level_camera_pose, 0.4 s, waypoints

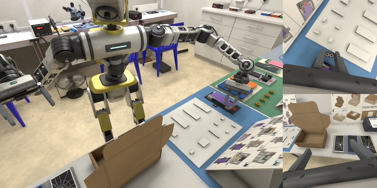R -350 358 364, 65 52 -55, -62 -5 -78, 110. L 456 542 604, -32 85 -42, -80 0 59, 27. Base. Camera 609, 0 62 79, 100 0 0
R412590341565552445438495422110 L614636401468585458420500559027 B500500500

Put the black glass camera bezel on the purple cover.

L625638413490599492436500577025
